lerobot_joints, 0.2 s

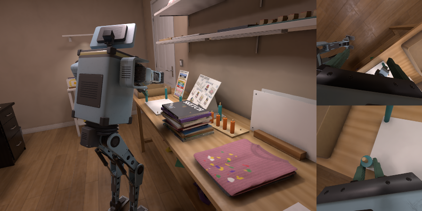R joints 94 -8 -94 74 42 -85 93, 542 107 92, 56 -7 -83, -13 -99 -1, 23. L joints 122 66 -82 127 105 -103 -28, 363 295 296, 2 2 -100, 100 -2 2, 110. Torso joints 466. Base. Camera -791 -989 535, 77 56 -31, 56 -82 -7
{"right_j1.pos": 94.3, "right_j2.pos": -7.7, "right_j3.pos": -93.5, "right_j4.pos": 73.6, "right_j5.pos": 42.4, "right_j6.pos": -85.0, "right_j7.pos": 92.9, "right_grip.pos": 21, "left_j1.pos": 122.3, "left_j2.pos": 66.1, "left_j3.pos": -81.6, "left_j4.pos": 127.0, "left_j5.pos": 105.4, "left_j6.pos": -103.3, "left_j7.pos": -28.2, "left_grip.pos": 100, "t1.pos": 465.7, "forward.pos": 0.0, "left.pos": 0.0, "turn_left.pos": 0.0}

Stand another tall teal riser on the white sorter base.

{"right_j1.pos": 93.8, "right_j2.pos": -7.7, "right_j3.pos": -93.5, "right_j4.pos": 73.4, "right_j5.pos": 42.2, "right_j6.pos": -84.3, "right_j7.pos": 93.0, "right_grip.pos": 0, "left_j1.pos": 122.2, "left_j2.pos": 66.1, "left_j3.pos": -81.6, "left_j4.pos": 127.0, "left_j5.pos": 105.3, "left_j6.pos": -103.2, "left_j7.pos": -28.2, "left_grip.pos": 100, "t1.pos": 465.8, "forward.pos": 0.0, "left.pos": 0.0, "turn_left.pos": 0.0}
